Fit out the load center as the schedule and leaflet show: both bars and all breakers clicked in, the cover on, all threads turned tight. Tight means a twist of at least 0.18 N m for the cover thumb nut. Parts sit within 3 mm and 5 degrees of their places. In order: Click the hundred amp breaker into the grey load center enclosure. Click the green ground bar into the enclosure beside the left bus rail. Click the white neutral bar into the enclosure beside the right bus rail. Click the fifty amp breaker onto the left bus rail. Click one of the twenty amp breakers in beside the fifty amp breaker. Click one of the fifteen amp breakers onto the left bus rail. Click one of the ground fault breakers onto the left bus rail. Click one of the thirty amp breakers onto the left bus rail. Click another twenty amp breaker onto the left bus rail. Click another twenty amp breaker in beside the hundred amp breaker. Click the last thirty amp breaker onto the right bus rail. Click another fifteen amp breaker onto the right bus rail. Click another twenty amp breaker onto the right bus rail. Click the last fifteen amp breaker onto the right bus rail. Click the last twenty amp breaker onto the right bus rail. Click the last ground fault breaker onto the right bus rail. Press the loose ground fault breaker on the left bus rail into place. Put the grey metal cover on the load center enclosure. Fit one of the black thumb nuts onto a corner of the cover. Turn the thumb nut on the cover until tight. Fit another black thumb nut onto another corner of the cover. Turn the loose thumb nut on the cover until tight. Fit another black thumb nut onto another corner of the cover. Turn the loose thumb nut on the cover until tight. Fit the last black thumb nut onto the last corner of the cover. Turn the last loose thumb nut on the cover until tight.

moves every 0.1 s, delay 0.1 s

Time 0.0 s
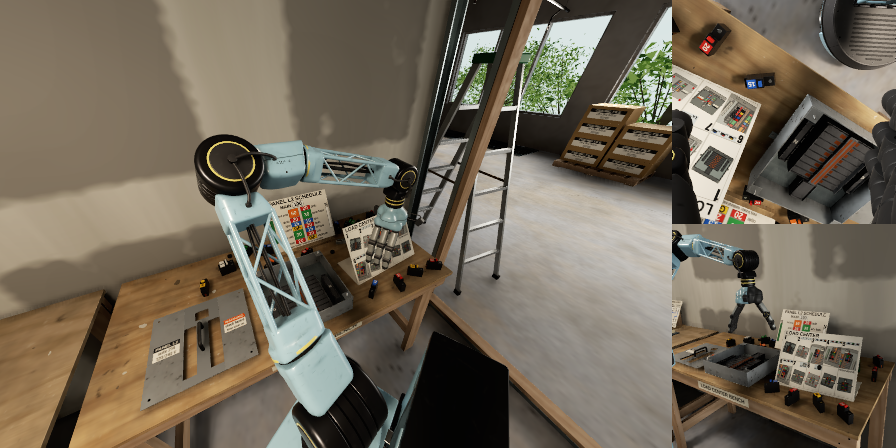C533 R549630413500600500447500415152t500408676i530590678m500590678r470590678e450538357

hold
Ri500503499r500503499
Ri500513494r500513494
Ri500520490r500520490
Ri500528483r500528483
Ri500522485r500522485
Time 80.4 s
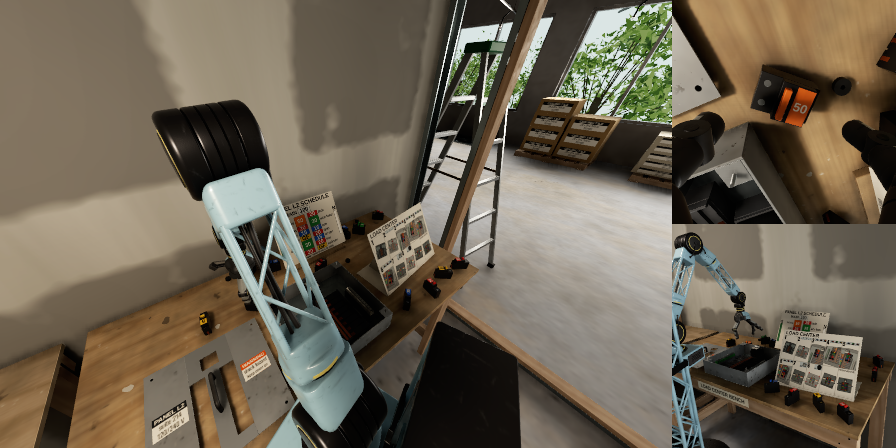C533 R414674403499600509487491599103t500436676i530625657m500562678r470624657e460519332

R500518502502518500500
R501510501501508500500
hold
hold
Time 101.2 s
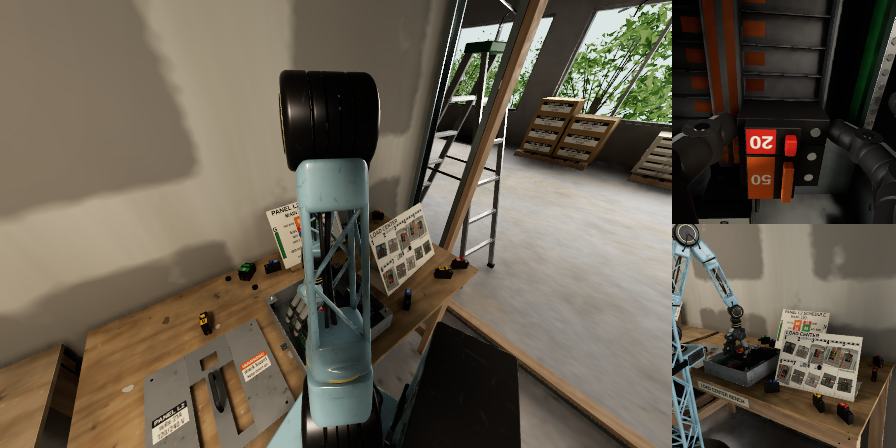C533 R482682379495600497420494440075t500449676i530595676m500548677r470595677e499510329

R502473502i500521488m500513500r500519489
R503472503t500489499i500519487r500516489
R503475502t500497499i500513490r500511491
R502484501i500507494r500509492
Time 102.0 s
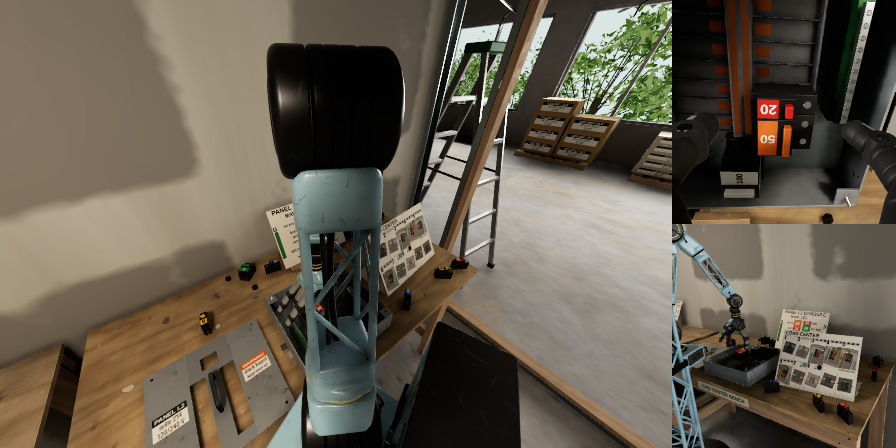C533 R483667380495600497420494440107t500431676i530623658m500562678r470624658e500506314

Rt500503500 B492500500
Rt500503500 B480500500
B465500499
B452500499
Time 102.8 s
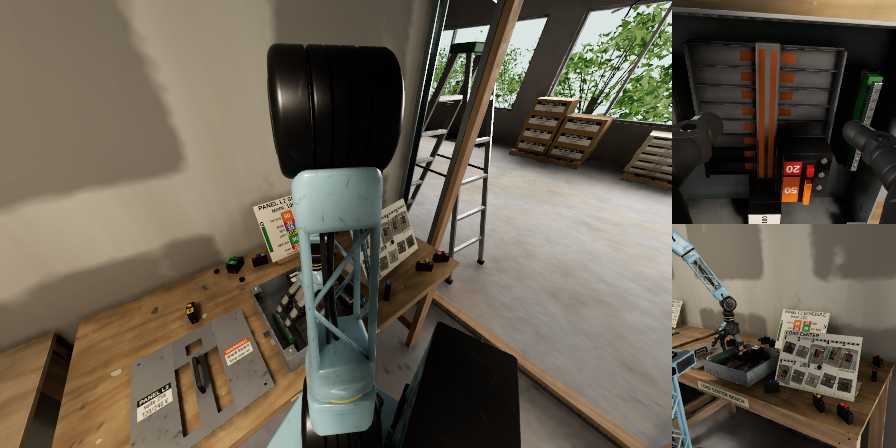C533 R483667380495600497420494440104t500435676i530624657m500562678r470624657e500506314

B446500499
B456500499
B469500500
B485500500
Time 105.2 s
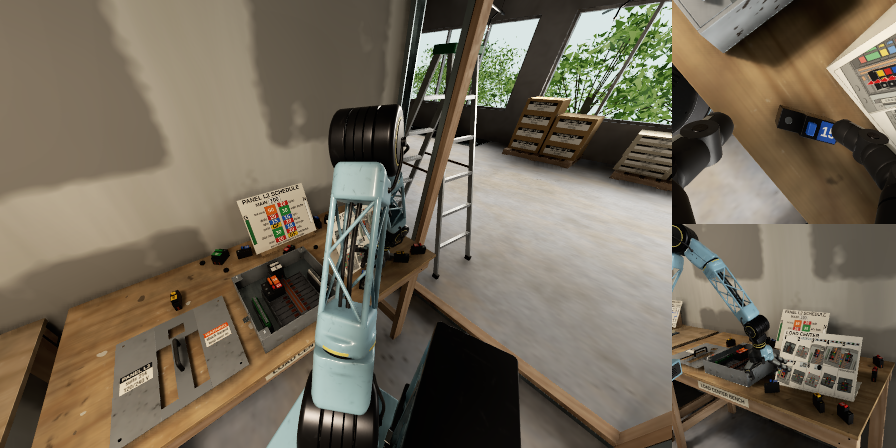C533 R534679425470594512512491599086t500444676i530625657m500553678r470625656e517523355

R508507510502510501500
R503503503501503500500
hold
hold
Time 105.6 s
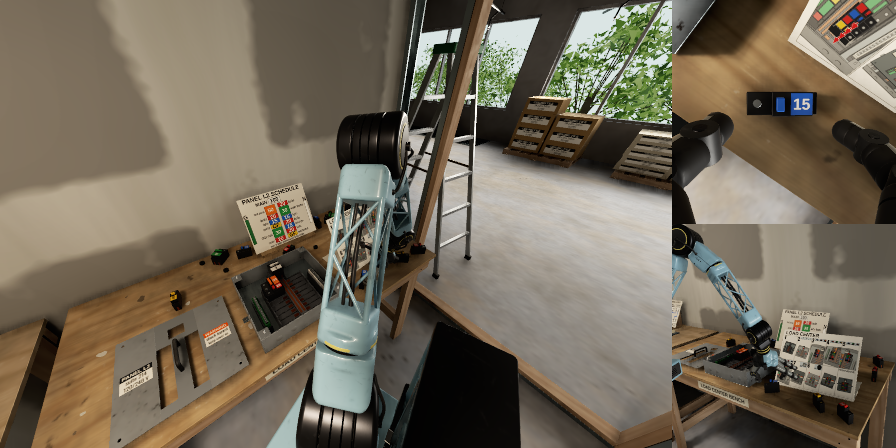C533 R539682431470594519531491594086t500444676i530625657m500553678r470625657e519526358

R496510502
R492520503501499500500
R489526504
R491524504
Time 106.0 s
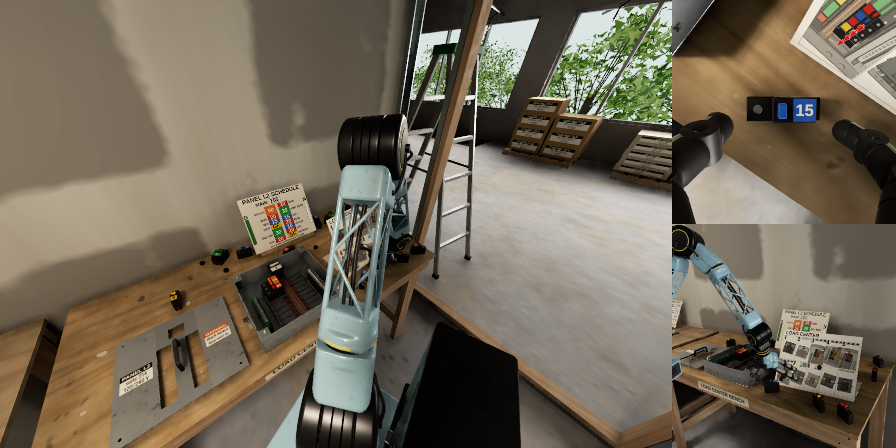C533 R537686431470593519531490595086t500444676i530625657m500553678r470625657e520527361

R493519503
R496513503
R498507501
hold
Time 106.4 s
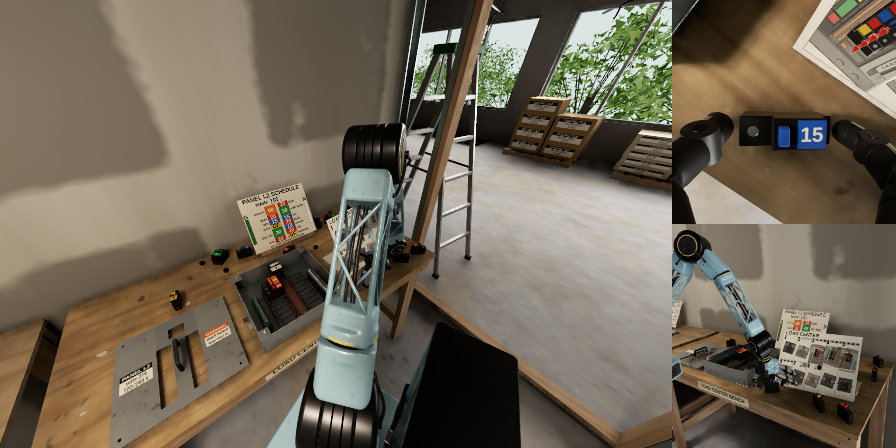C533 R534694433470593519530490595086t500444676i530625657m500553678r470625657e522532366

hold
hold
Rt500502500m500498500
Rt500505500m500495500
Rt500509500m500491500
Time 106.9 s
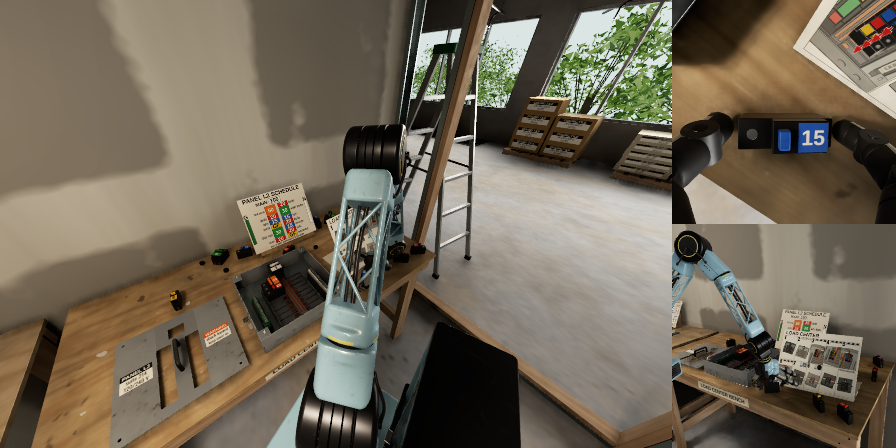C533 R534694433470593520530490595085t500444676i530625657m500553678r470625657e522532366

Rt500511500m500489500
Rt500512500m500488500
Rt500504500m500494500r500499501
Rt500513498i500497503m500477496r500496503
Rt500524495i500493506m500462490r500493506
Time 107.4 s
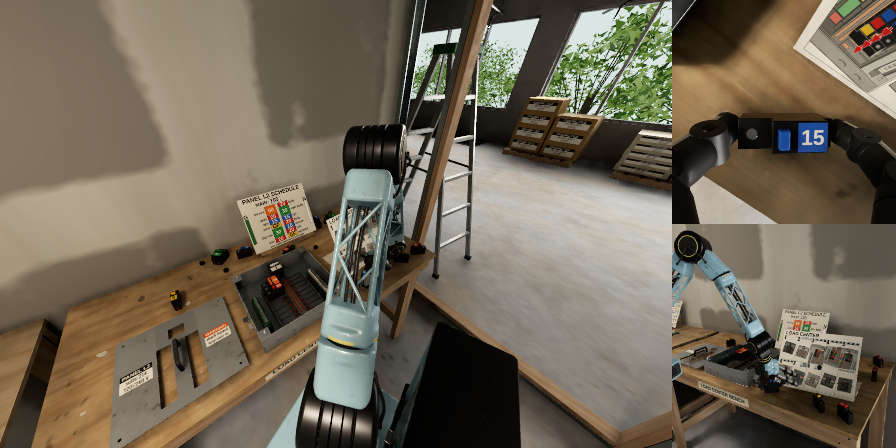C533 R534694433470593520530490595072t500451676i530625657m500547678r470625657e522532366

Rt500528494i500491508m500457487r500492506
Rt500529493i500492506m500456486r500492506
Rt500529493i500492506r500492506
Ri500493505r500492505
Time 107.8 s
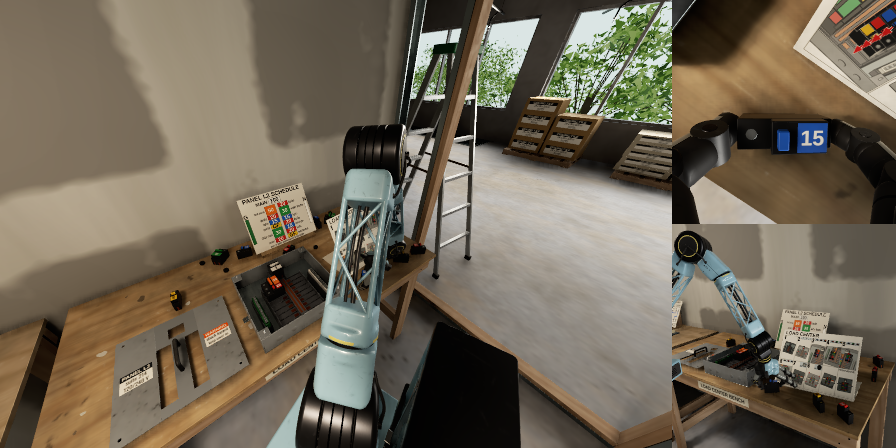C533 R534694433470593520530490595069t500452676i530614666m500545678r470615664e522532366

Ri500497502r500492505
R500497500r500492505
R498484499r500492505
R493470497500501500500r500492505
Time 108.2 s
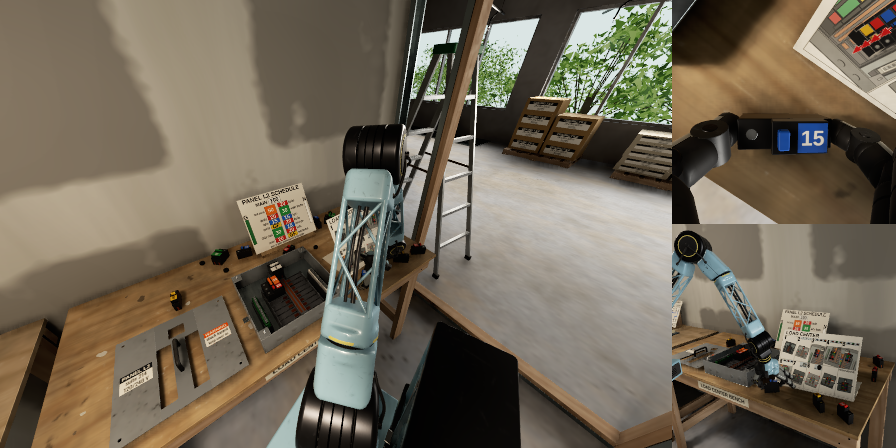C533 R534694433470593520530490595069t500453676i530606672m500545678r470606671e522532366

R479459492500504500500r500492504
R465456486500507500500
R454459482500509500500
R449464480499510500500r500497501
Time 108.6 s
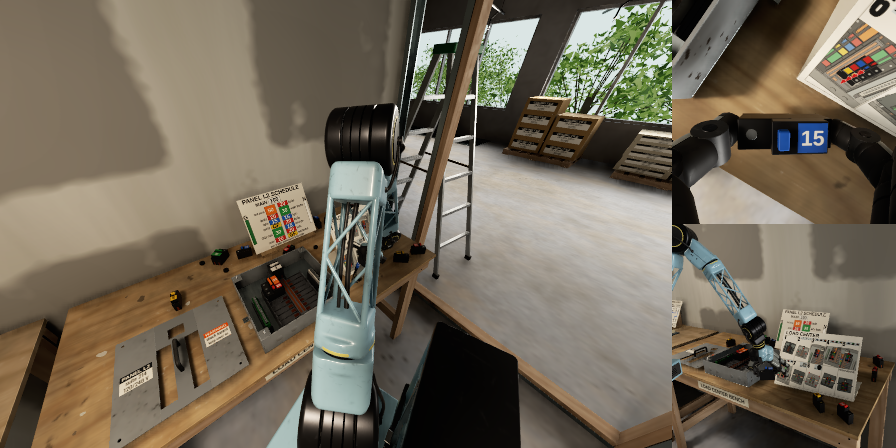C533 R524677429472593522537489592069t500453676i530605672m500545678r470597675e514522354

R447469479499511500500
R446473480500511500500
R447478479500511500500
R448482480500511500500
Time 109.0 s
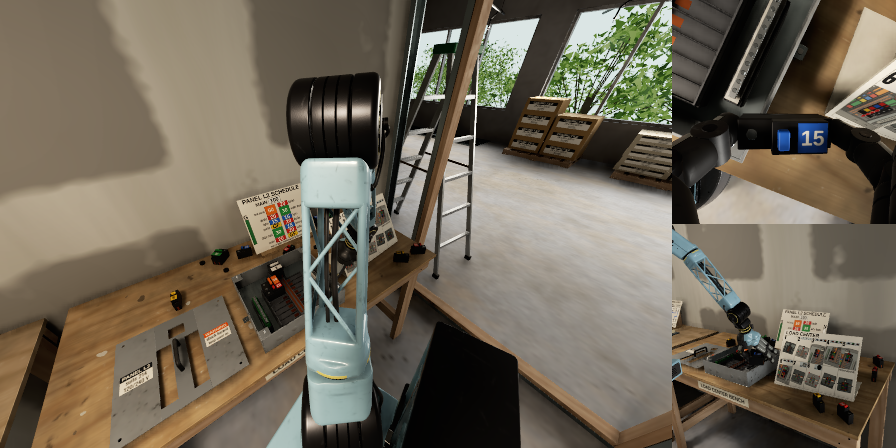C533 R503665421476593527551489585069t500453676i530605672m500545678r470595676e503512334

R451488482499510500500
R454492482499509501500
R456496483500509501500
R460499485500508500500
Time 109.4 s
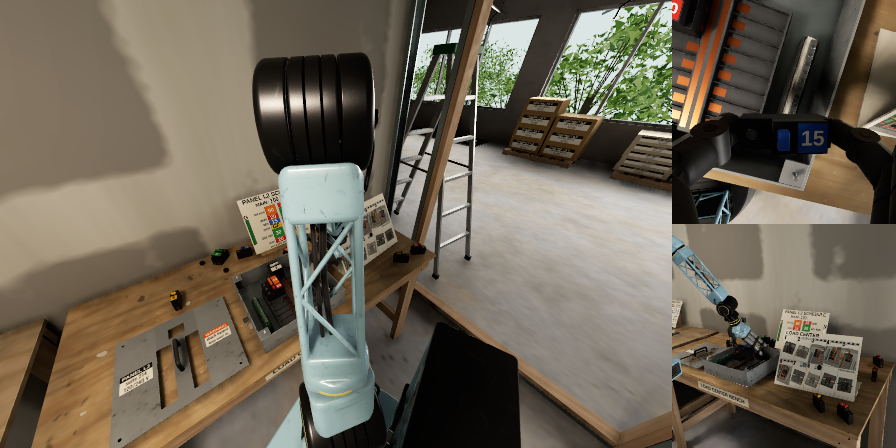C533 R483661413480593529563490577069t500453676i530605672m500545678r470595676e497507320

R463502486500507500500
R465504487500507501500
R466506487500507501500
R465507486500507500500e487501499
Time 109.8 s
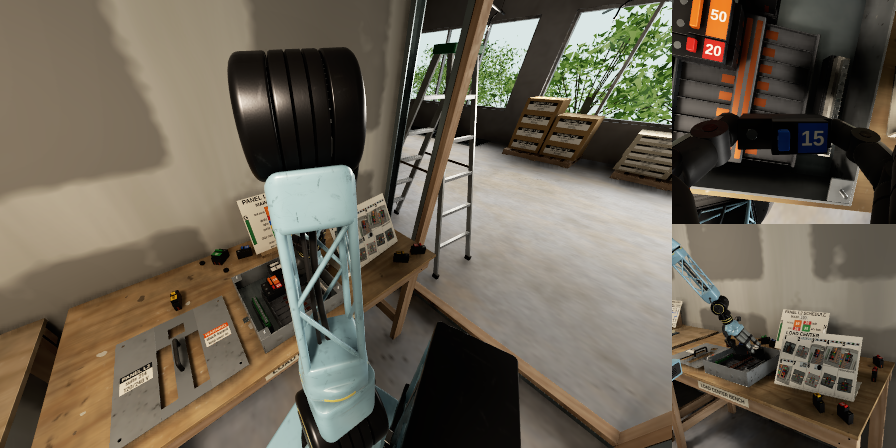C533 R468662407483593532571490569069t500453676i530605672m500545678r470595676e493507315

R464509486500506500500e485502501
R464513486500506500500e481504504
R464520486500506500500e473507509
R464526486500507500500e466510513
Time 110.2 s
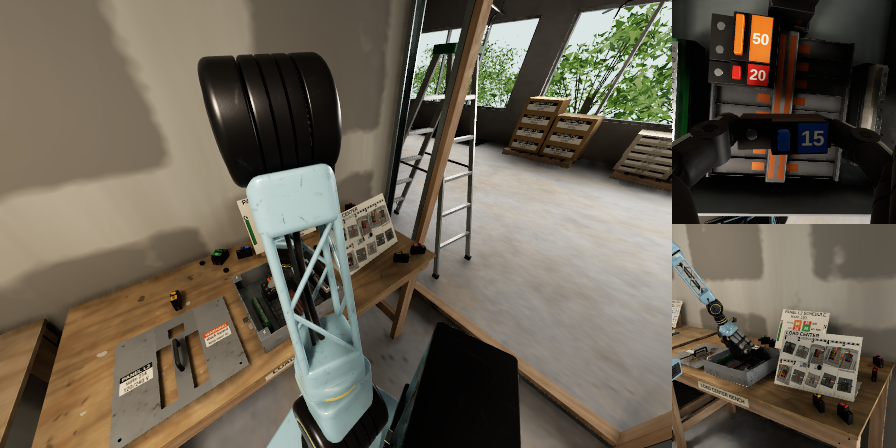C533 R453667402486593533577489562069t500453676i530605672m500545678r470595676e486507315

R474529490500505501500e468511518
R487528494500503501500e477511522
R497520498e489508519
Re498504509
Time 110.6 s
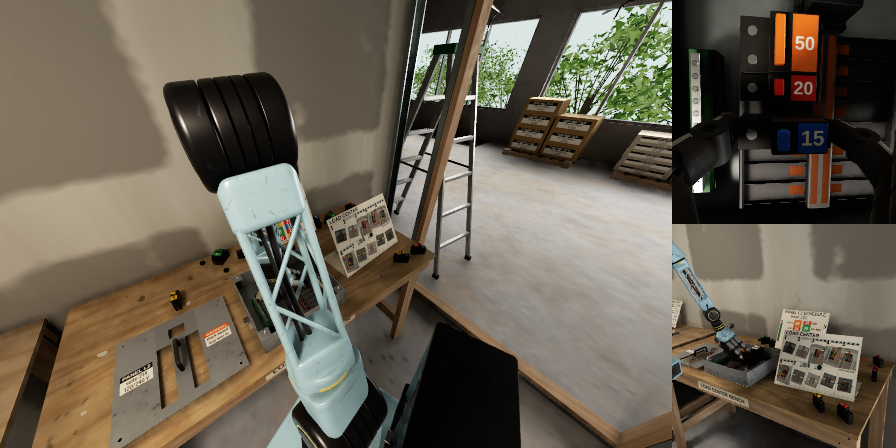C533 R444679398488593534581489557069t500453676i530605672m500545678r470595676e473512322

Re502500502
Re502500500
Re501500500
Re501500500
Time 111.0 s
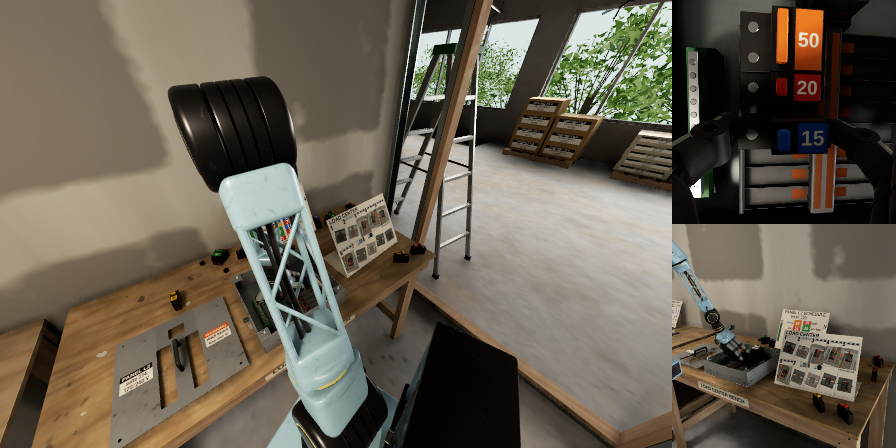C533 R444679398488593534581490557069t500453676i530605672m500545678r470595676e472513324

hold
R501500500500501500500
hold
hold
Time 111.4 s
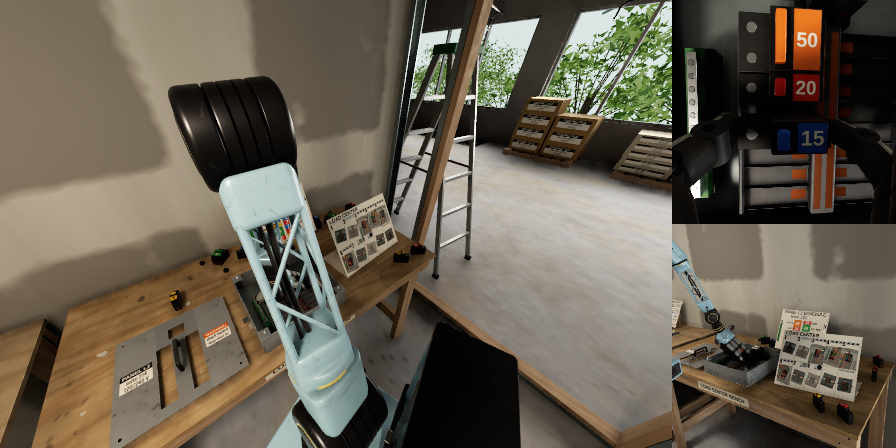C533 R444680398488593534582490557069t500453676i530605672m500545678r470595676e472513324

R496500503
R493502506500499499500
R494506506
R497508503
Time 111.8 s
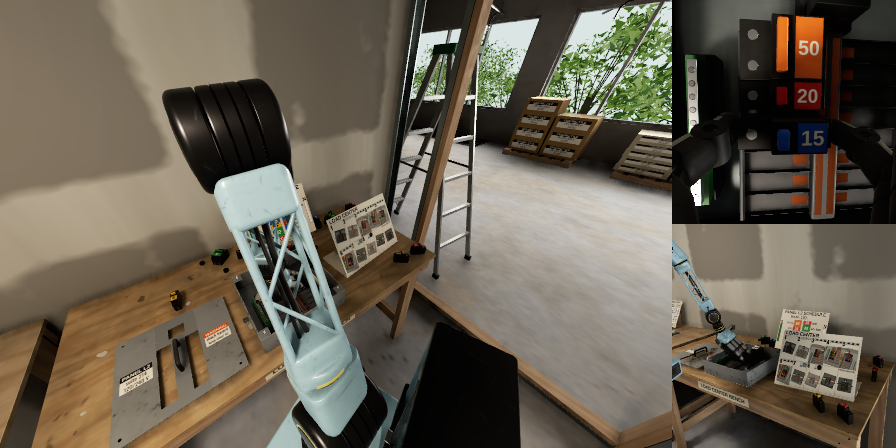C533 R442680400488593534581489557069t500453676i530605672m500545678r470595676e470513325

R500509502
R500509501
R499509500
R500509500
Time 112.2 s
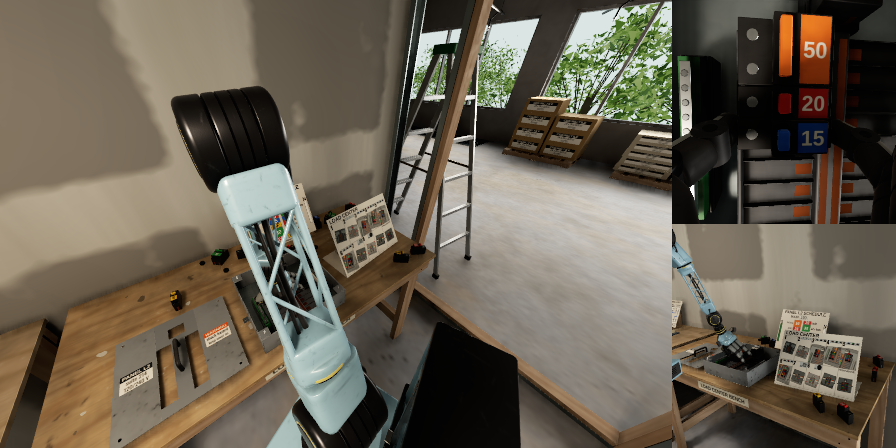C533 R442684401489593534581489557069t500453676i530605672m500545678r470595676e469515329

R500510500
R500512500499500500500
R500512500
hold
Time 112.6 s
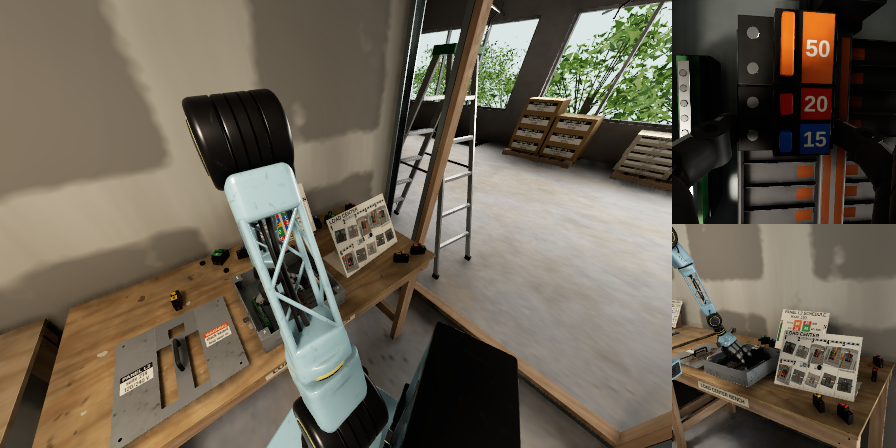C533 R442685401488593534581490557069t500454675i530605672m500546677r470595676e470516332

hold
R501503500
R501497500
R500496500
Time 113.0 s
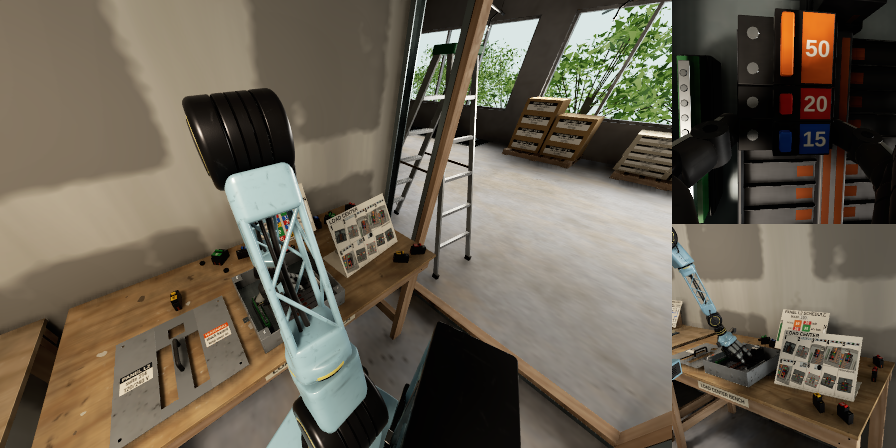C533 R442685401488593534581490557069t500454675i530605672m500546677r470595676e470516332

hold
hold
R500499500t500522496i500502499m500466492
R500501500t500507499i500501500m500488499
Rt500499500m500500501
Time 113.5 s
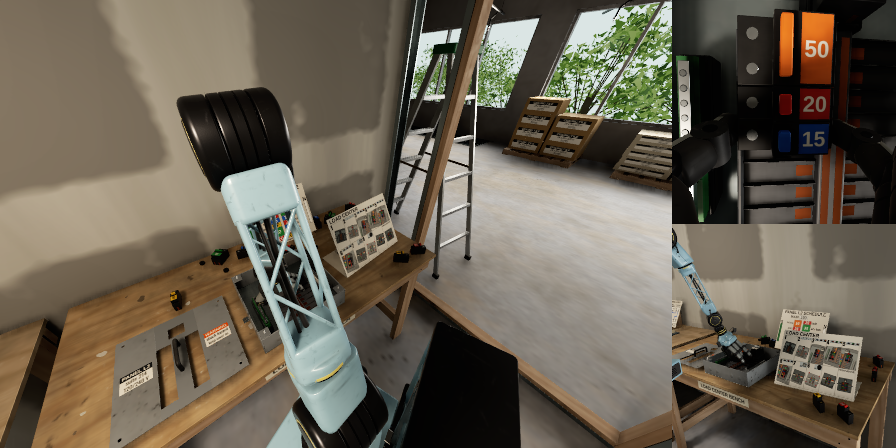C533 R442685401488594533581490557069t500453675i530605672m500546677r470595676e469516331

R501500500m500501500
R501498500
R502495499t500499500m500500499
R503490498t500498500i500502499m500502500r500502499
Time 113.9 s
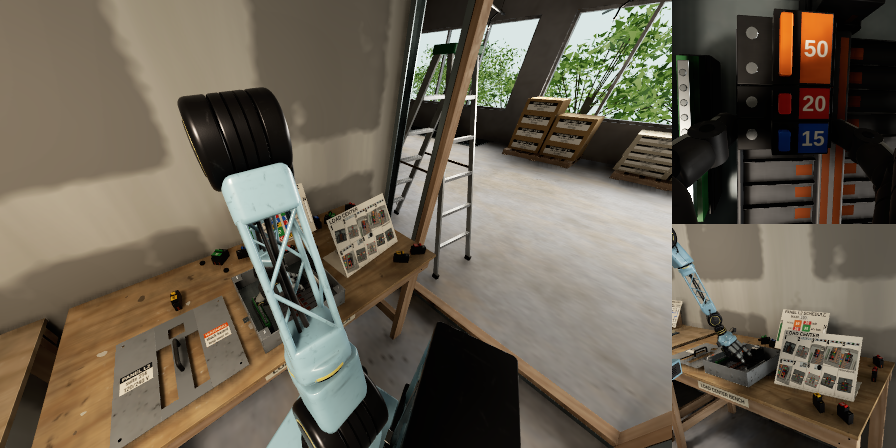C533 R442684401488593533581490557074t500451675i530605672m500548678r470595676e469515331

R504485496t500493500i500508495m500507500r500511494
R502480494t500489500i500512491m500510500r500520489
R501477491t500488500i500509493m500511500r500520488
R494475491500498500500t500490500i500513489m500509500r500517488e506491469
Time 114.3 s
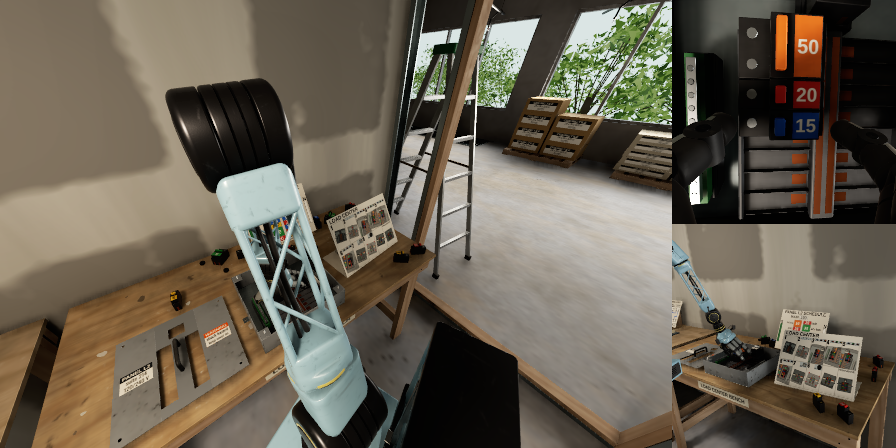C533 R443679399488593533581490557085t500445675i530610669m500553678r470604671e471513323

R472479494498491499500i500513489r500511491e499495479
R450485499497485497500i500512490r500508494e487502492
R435494503496480496500i500508494e477508506
R433500504496477496500i500507494r500502498
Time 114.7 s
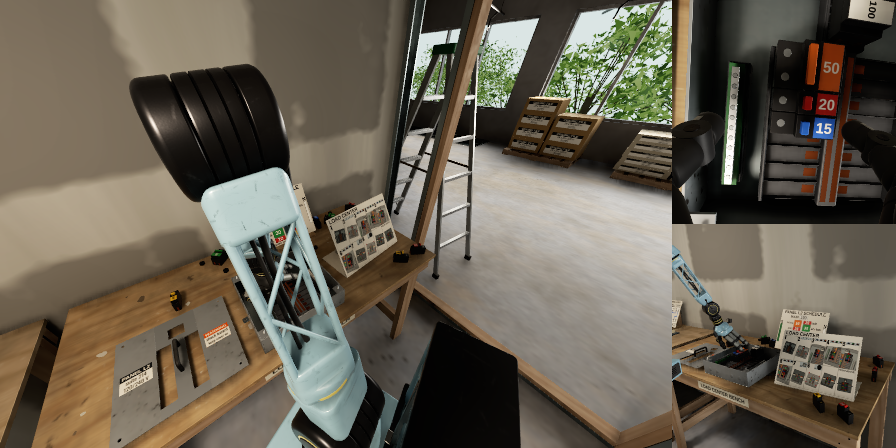C533 R433670397486594530574490566103t500436675i530618663m500562678r470622659e470511314

R434503506495474496500i500505496
R433504506496473495500
R432504505496472495500
R433504505496471495500i500501499r500503497
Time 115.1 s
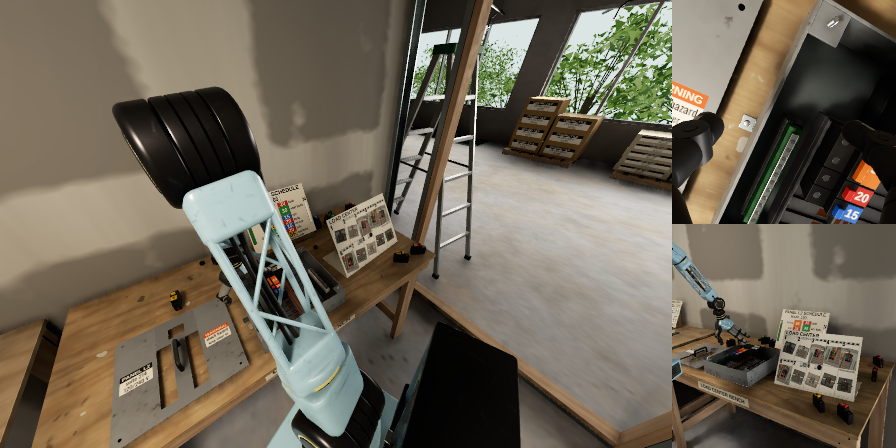C533 R406671398485597519546490588103t500435675i530624658m500562678r470620661e458516321

R433503506497470495500i500502498r500503497
R432504506498470494500r500503497
R432504505499471494500r500506495
R433504505500472494500i500503497r500507494
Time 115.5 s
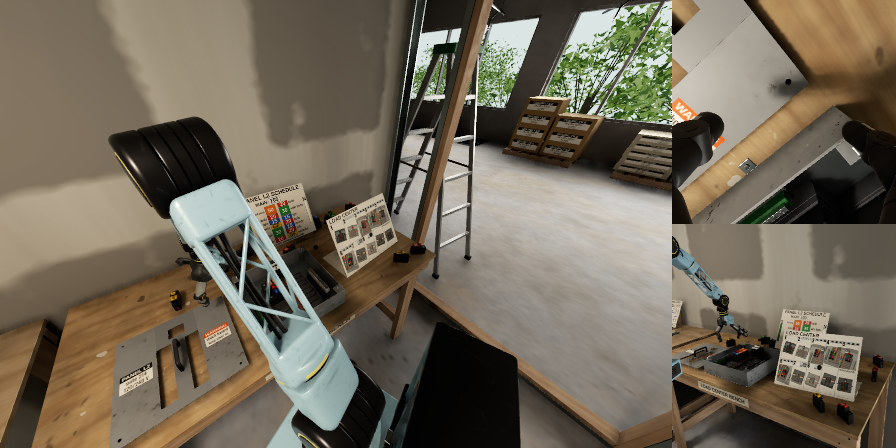C533 R378672400488599509505491600103t500435675i530623659m500562678r470618663e445526330

R433503505500473495500
R433504504501475495500
R434507505502478496500
R440510504502481497500
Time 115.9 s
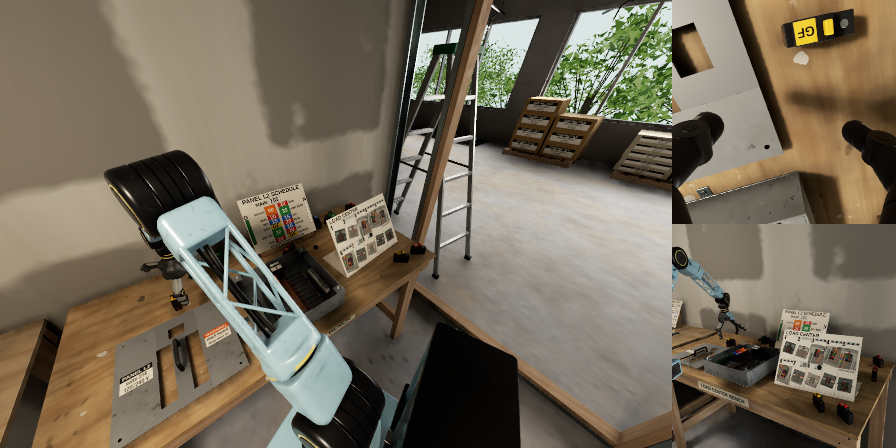C533 R351673402494600505466493594103t500435675i530623659m500562678r470624657e429540337

R458516504501487498500
R476520503501492500500
R491514501
R498505500501499501500
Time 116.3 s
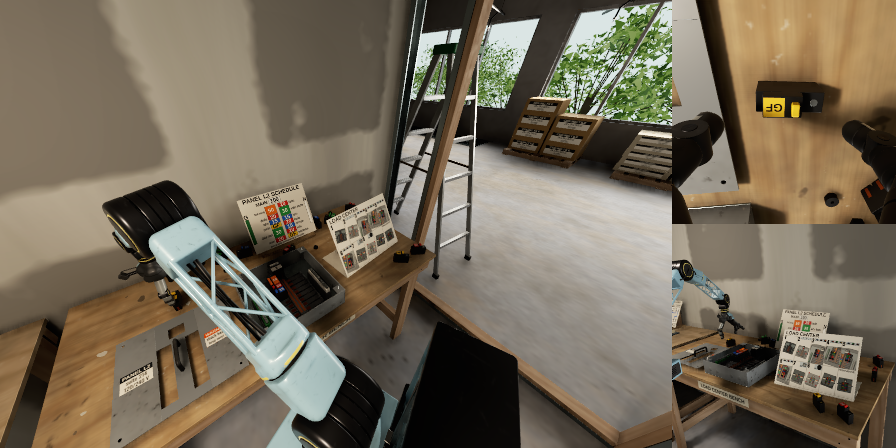C533 R333680403498600506447494585103t500435675i530622659m500562678r470625657e417554341

hold
hold
hold
hold
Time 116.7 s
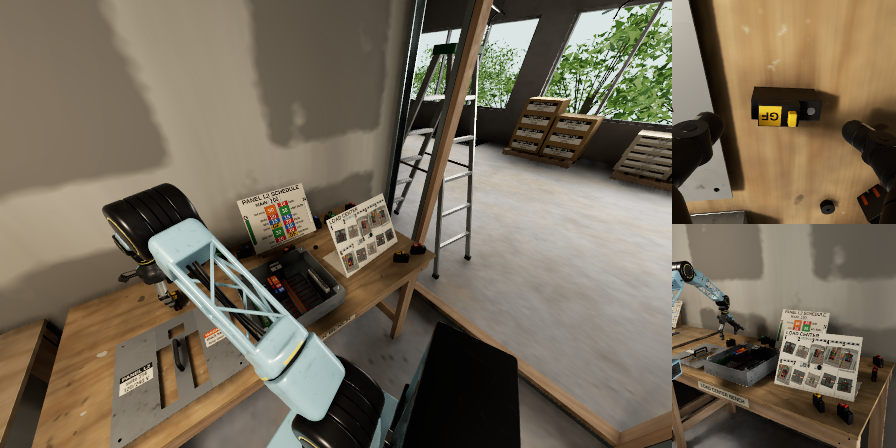C533 R332681403497600506447493584103t500435675i530622659m500562678r470625657e417555341

R501499500
hold
R501499500
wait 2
R499510502t500502500i500502498m500497500
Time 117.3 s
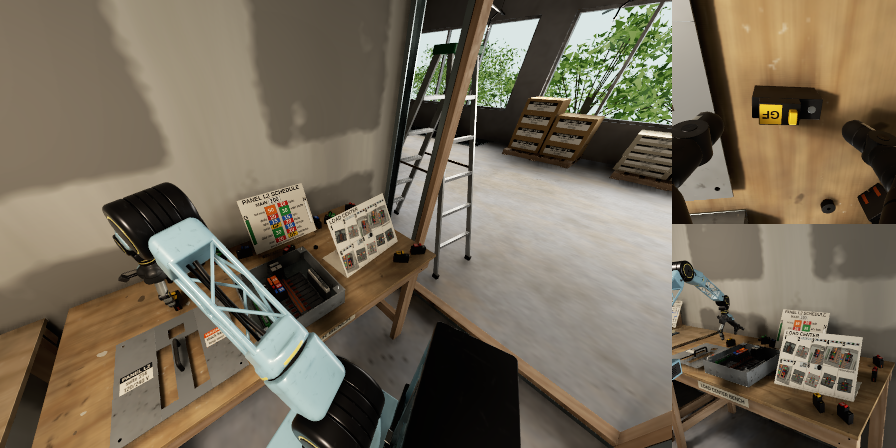C533 R332681403497600506447493584103t500435675i530622659m500562678r470625657e417555341

R499520503500501500500t500505500m500494500
R499527503
R499525503m500494500
R499519502t500503500
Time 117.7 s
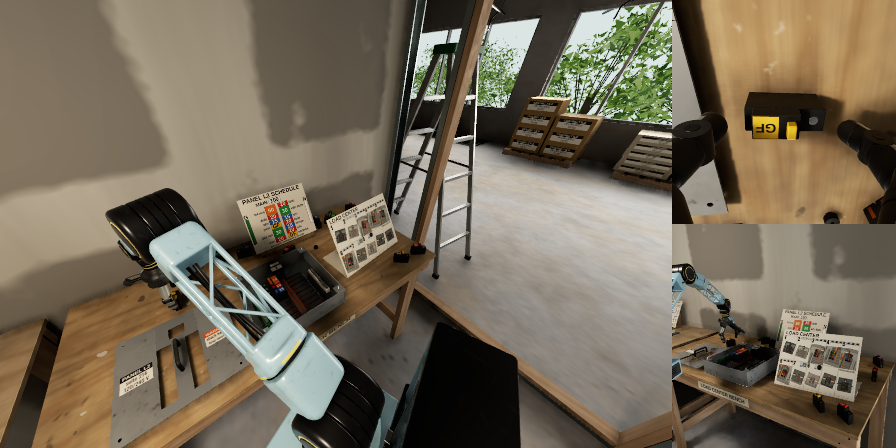C533 R332689404497600506447493585095t500439675i530621660m500557678r470625657e415558343

R499514501
R499507500500500501500t500503500
Rt500503500
Rt500499500m500498500
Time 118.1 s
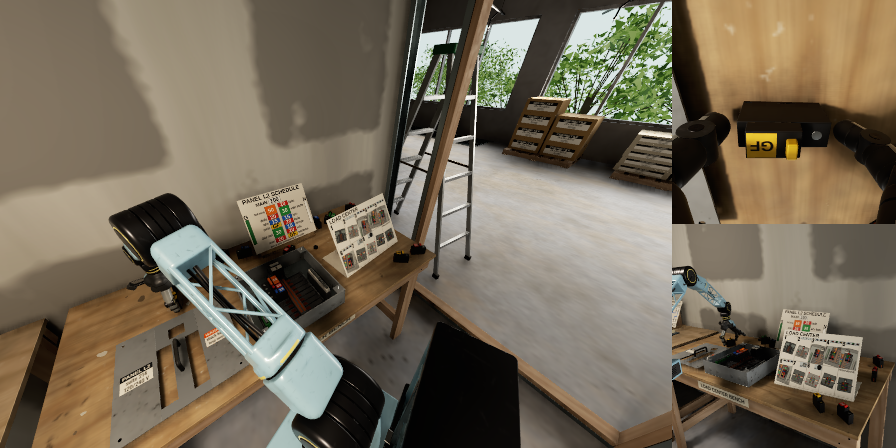C533 R331694405497600506447493585089t500441675i530621660m500554678r470625657e413562344

Rt500504501i500502498m500490500r500498501
Rt500502500i500503497m500498500r500500499
Rt500506500m500497500r500501499
Rt500508500m500496500
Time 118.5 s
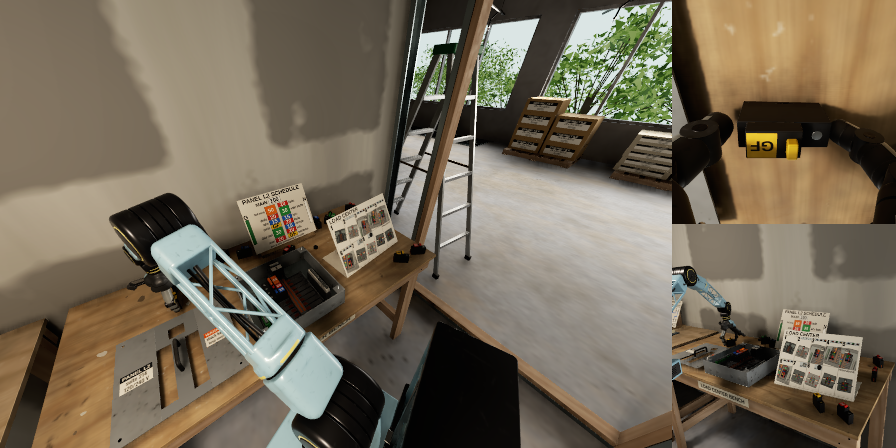C533 R331694405496600506447493585082t500444676i530621661m500549678r470620661e413562344

Rt500510500m500492500
Rt500512500m500489500r500503497
Rt500501500m500498500
Rt500510499i500502498m500483498r500499500
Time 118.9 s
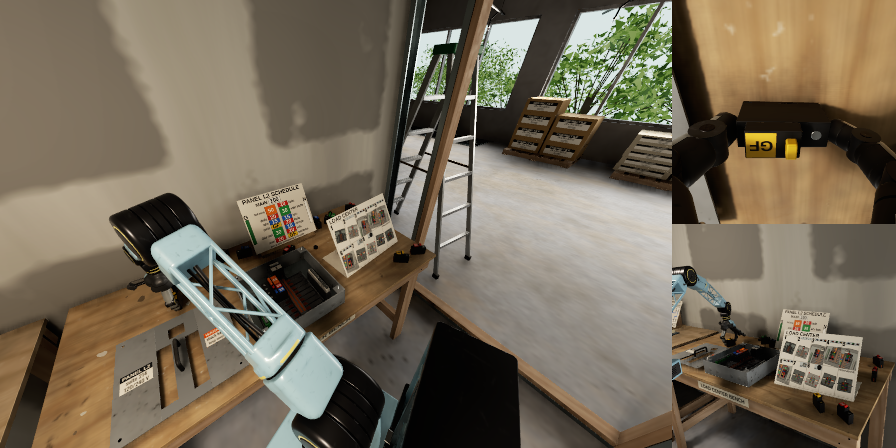C533 R331694405496600506447493585072t500451676i530621661m500546678r470622659e413562344

Rt500520496i500498501m500467492r500497502
Rt500528494i500495504m500457487r500494504
Ri500494505r500494504
Rt500530493i500495504m500457486r500496503
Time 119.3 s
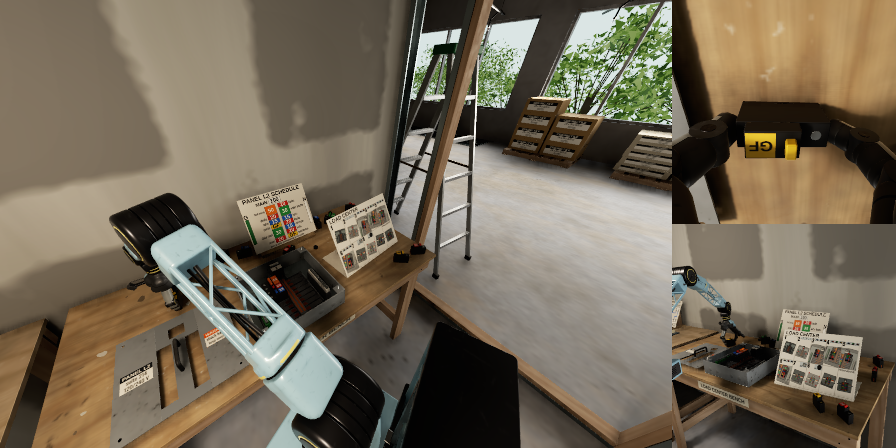C533 R331694405496600506447493585069t500452676i530614666m500544678r470612667e413562344

Ri500496503r500499501
Rr500501499
R501497500
R503484499500499500500
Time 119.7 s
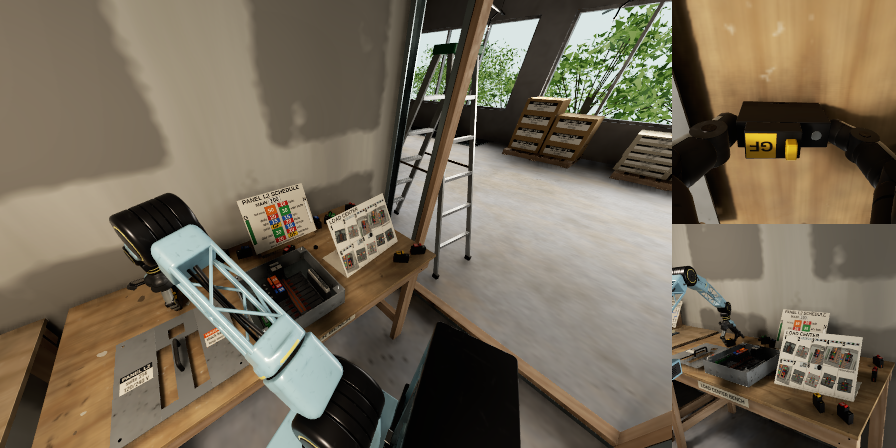C533 R331694405496600506447493585069t500452675i530610669m500544678r470608670e413562344

R508469497500497500500t500529494i500499501r500496502
R521458491500492500500r500494503
R536457486500486500500
R547460482499482500500r500494503
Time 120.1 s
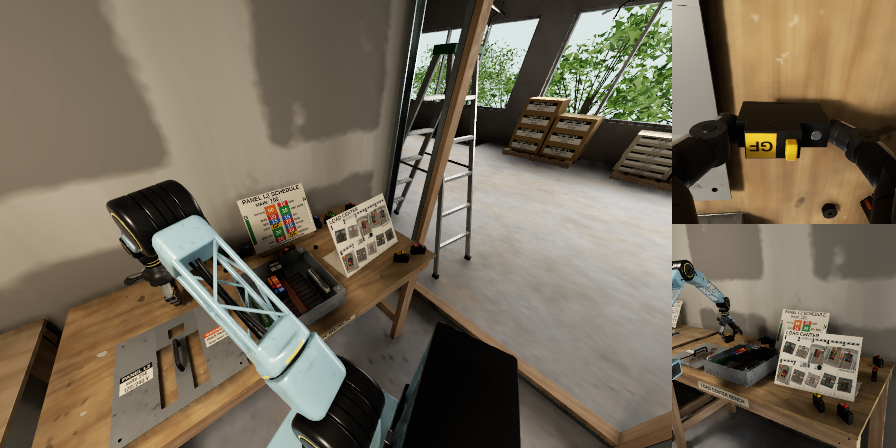C533 R337682402496600506441492580069t500452676i530608670m500544678r470604672e419554342

R552464479499480499500r500494503
R554469478499479499500
R555471478499477499500i500499500r500495502
R557473481499476499500
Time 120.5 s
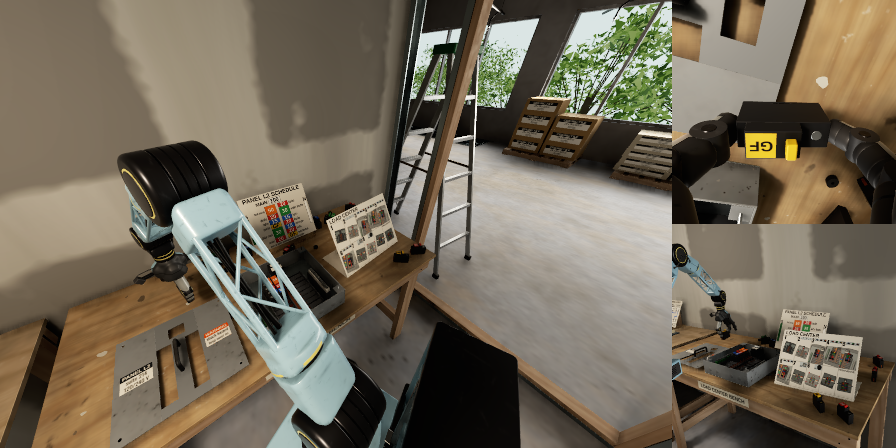C533 R358668394494600505421492560069t500452676i530608670m500544678r470598675e438534337

R559476483499475499500i500498501r500497501
R560480486499474499500i500495503
R562482490499473499500
R564486494499473499500
